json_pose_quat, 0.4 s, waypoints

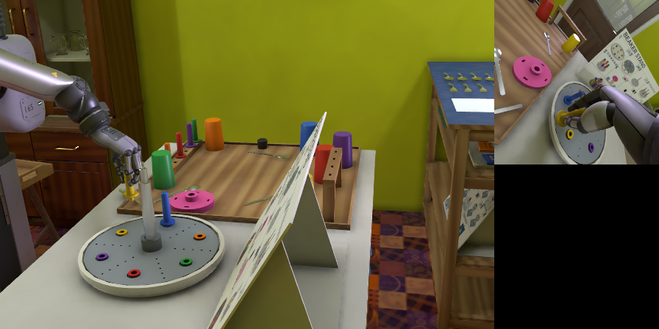R 450 -188 911, 0 0 -100, 99 -15 0, 8, tips 13 28 105, 17 49 106, 3 49 105, -8 34 55. Base. Camera 944 -1129 1336, -23 90 -37, 97 23 -4
{"arm": {"position": [0.450, -0.188, 0.911], "rotation": [0.001, 0.757, 0.653, 0.002], "gripper": 0.008, "thumb": [0.013, 0.028, 0.105], "index": [0.017, 0.049, 0.106], "middle": [0.003, 0.049, 0.105], "ring": [-0.008, 0.034, 0.055]}, "base": [0.000, 0.000, 0.000]}

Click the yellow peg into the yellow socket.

{"arm": {"position": [0.457, -0.258, 0.883], "rotation": [0.004, 0.798, 0.603, 0.001], "gripper": 0.000, "thumb": [0.013, 0.035, 0.103], "index": [0.017, 0.045, 0.105], "middle": [0.003, 0.045, 0.103]}}
